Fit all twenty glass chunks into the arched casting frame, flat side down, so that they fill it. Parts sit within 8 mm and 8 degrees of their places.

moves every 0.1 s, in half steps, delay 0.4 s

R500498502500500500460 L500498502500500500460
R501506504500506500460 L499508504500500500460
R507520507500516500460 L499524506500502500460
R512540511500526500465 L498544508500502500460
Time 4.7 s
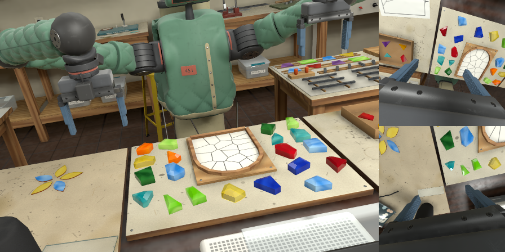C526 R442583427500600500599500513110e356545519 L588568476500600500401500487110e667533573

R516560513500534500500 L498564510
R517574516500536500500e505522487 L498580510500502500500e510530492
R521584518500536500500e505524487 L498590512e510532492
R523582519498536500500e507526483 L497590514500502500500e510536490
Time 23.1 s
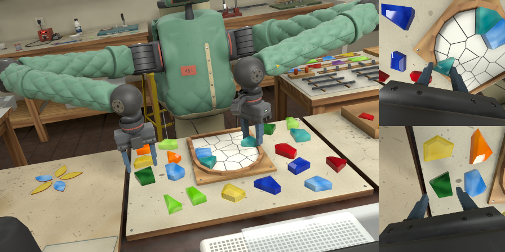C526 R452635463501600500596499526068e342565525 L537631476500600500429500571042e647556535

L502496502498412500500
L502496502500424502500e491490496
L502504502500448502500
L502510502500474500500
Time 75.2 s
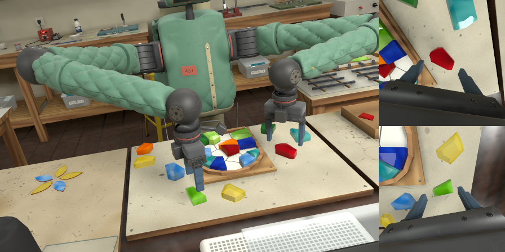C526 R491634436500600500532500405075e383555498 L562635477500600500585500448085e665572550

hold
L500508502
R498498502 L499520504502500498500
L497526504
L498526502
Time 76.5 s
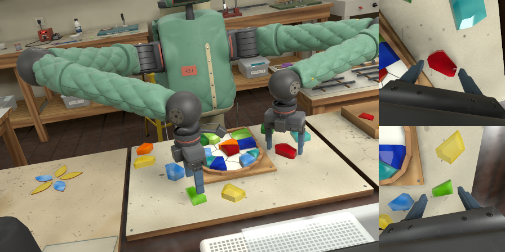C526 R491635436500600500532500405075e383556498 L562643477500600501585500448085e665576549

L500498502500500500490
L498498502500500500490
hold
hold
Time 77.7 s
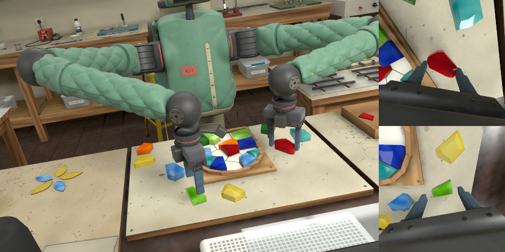C526 R491635435500600500532500405075e383556498 L561638477499600500586500449068e665574549

L397482516500466500500e433484436
L392492519500464500500e424488432
L394496520500464500500e425490436
L405500518500466500500e424498440
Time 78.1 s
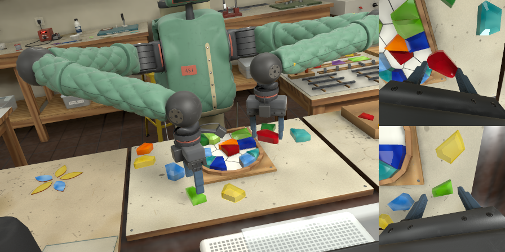C526 R491635435500600500532500405075e383556498 L546630479500600500595500469068e658568542

L420504515500468500500e436502451
L441506511500474502500e450504464
L464508507500478502500e468504477
L485504505500460500500e484500489
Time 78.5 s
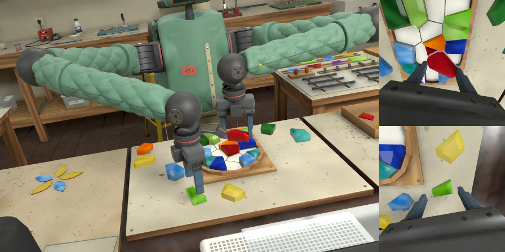C526 R491636435500600500532500405075e383556498 L524629483500600500600500496068e643563529

L497498504500436500500e491500494
L500494502500418502500
L502496502500408500500e496492499
L502496502500404500500
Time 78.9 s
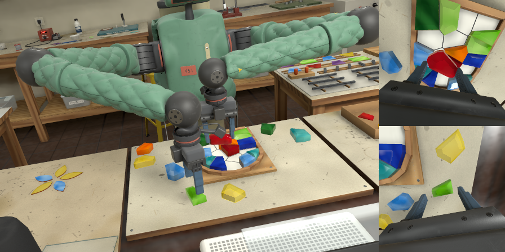C526 R491636435500600500533500405075e383556498 L512631485500600500599500517068e633562522

L500496500500400500500e492486498
L502496500500400500500
L502496502500402500500e492488498
L501496504500400500500e494484501
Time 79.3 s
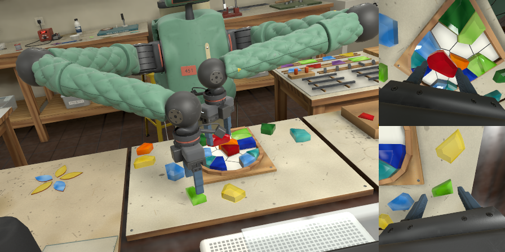C526 R491636436500600500532500405075e383556498 L512631485500600500570500571068e632560522

L502494502500400500500
L502496502500410500500e492488498
L500498502500422500500
L500502502500448500500
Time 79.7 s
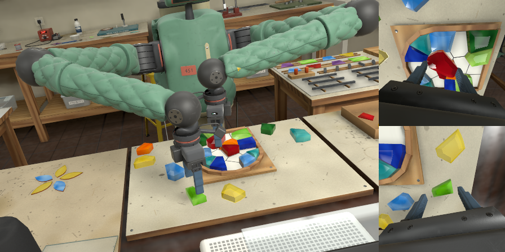C526 R491636435500600500532500405075e383555498 L512631485500600500503500600068e631555522

L502508502500470500500
L502506502500488502500
L502500502
hold
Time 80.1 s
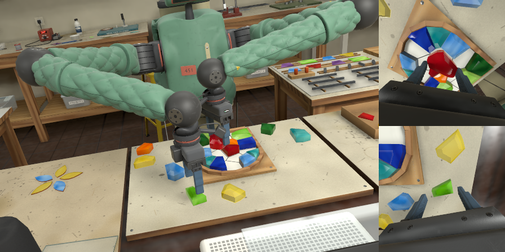C526 R491635435500600500532500405075e383555498 L512631485501600500444501583068e629550523

hold
hold
hold
L502496502
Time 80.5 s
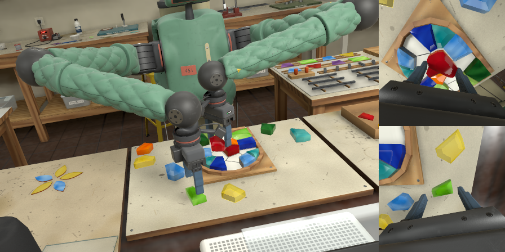C526 R491636435500600500532500405075e383555498 L512633485500600500437500578068e630551523

L504496503
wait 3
R504508503 L500506502
R505518503 L500516502e491510492
R504526503 L502524502e492518490
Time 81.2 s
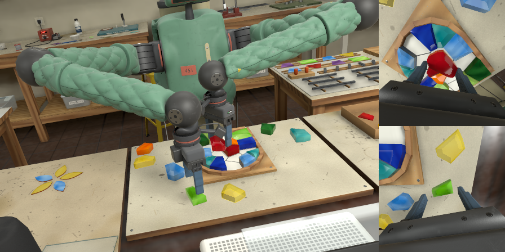C526 R491635435500600500532500405075e383555498 L513633485500600500437500578068e630551523

R502526502 L502524502e494520491
R502520502 L502522500e492524488
R502512502 L502518500
R500506502 L502510502
R500504502500498500460 L502506502500500500510
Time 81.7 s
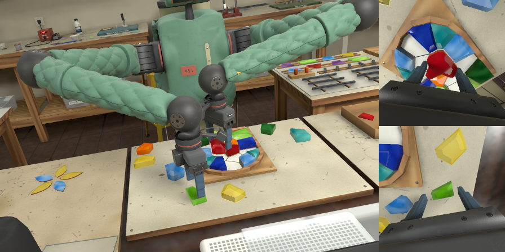C526 R492639436500600500532500405075e384557497 L512636485500600500437500578068e629552523

R502502502500498500460
R502500502500500500460 L500498502
L500498502
R500498502498500500460
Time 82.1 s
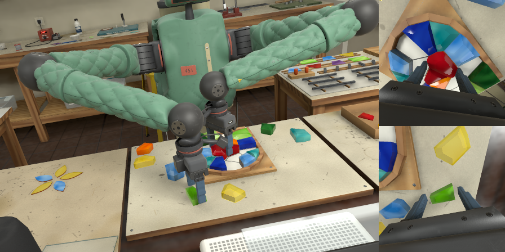C526 R492643436500600500532500405075e384559496 L513641485500600500437500578068e629554522

R502498502498500500490
R502498502500500500490
R502498502500500500490
hold
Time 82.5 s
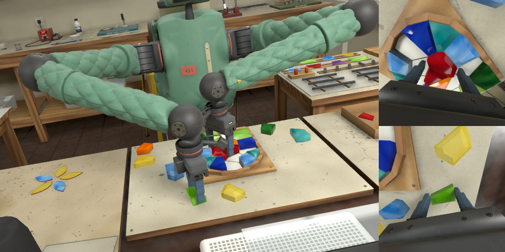C526 R492644436500600500533500406058e384559496 L512641485500600500437500578078e629555521

hold
hold
hold
R500476502 L502474502
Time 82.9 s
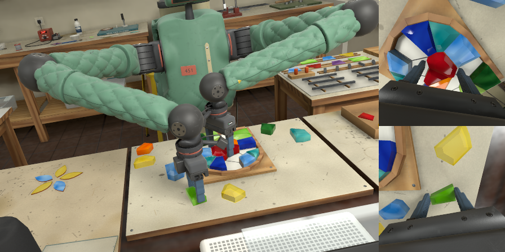C526 R492644436500600500533500406058e384560496 L512642485500600500437500578078e629555521

R501454504500502500500 L504454503498502500500
R506442513500510502500 L517452505498510500500
R511446525500520502500 L536464511500516500503e530496522
R521454537500530500500 L560476518500522500500e550504534
R525462548500536500500 L579484522500528500500e566512546
R528476554500536500500 L591490524500530500500e575520554
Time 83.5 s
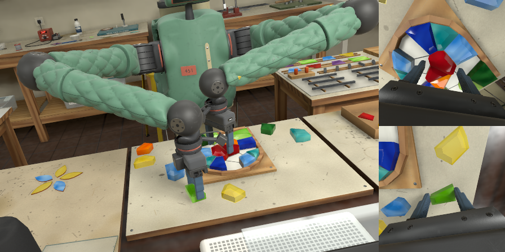C526 R492640436500600500532500405058e383558497 L513637484500600500438500578078e630553522

R529486559500536500500e519482498 L599492526500530500500e580524561
R530490563500536500500e521482496 L603494526502530500500e582526569
R531492561500534500500e521486496 L599494528502528500500e574526568
R528494563502536500500 L599498528500530498500e570528571
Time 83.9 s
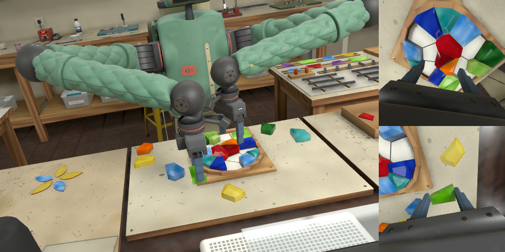C526 R495630443500600500513500401058e384552499 L524632488500600499451501587081e640552531

R527492560502536500500 L597500525500530498500e565530572
R526494562500536500500 L599502526500530500500e562532578
R529494561500536500500 L595502525500528500500e560530579
R528496563500536500500 L589504524500528498500e549530571
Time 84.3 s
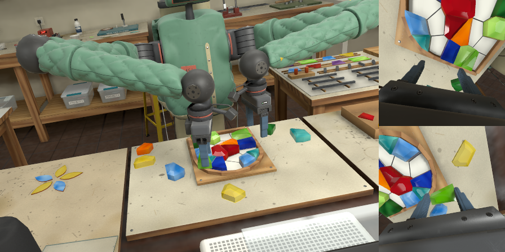C526 R502629456500600500486499401058e386546500 L546631493499600500472500596081e659556547

R527496560500536500500 L573504521500526498500e541526561
R527496560500536498500 L552506514500520500500e524522542
R527496560500536498500 L533508511500514500500
R526498562500536500500 L515510505498508498500
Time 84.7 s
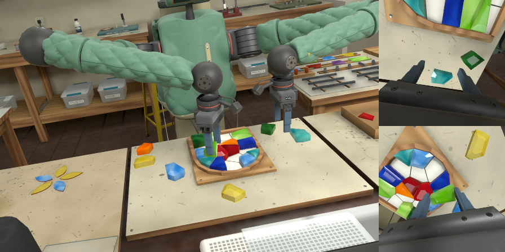C526 R508628469499600500459500409058e390541500 L567631498499600500494500600081e674561565

R526500562500536500500 L504510503
R528500563500536500500 L498506502
R527500560500536500500e542480496
R528500563500536500500e544478496 L498498502
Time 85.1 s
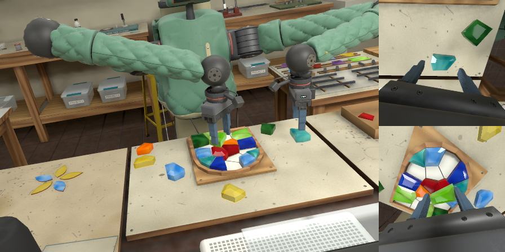C526 R514628481500600500436500423058e394537500 L580633501499600500510500600081e681566577

R526500562500536498500e543478498
R526502562500536498500
R527502558502536500500
R526502556502536500500
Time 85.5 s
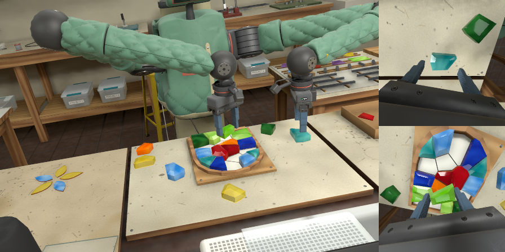C526 R521629495499600500418499443058e402531500 L581635501500600499511501599081e681567577

R521502547500534500500
R513502535500526500500
R508504524500518500500
R504508513
